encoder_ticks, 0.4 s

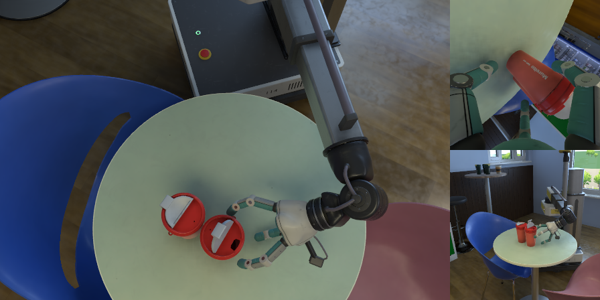R joints -87 190 190 -56 -91 91, 299 803 766, 83 -6 -56, 55 -4 83, 100, tips 0 -58 147, 50 28 147, -50 29 146. Torso joints 423. Camera 370 913 1636, -9 -33 -94, -96 28 -1
1060,190,190,1408,1012,3080,100,0,-58,147,50,28,147,-50,29,146,423

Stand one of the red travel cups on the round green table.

1080,190,190,1417,1028,3070,75,0,-45,147,38,22,147,-38,22,146,423
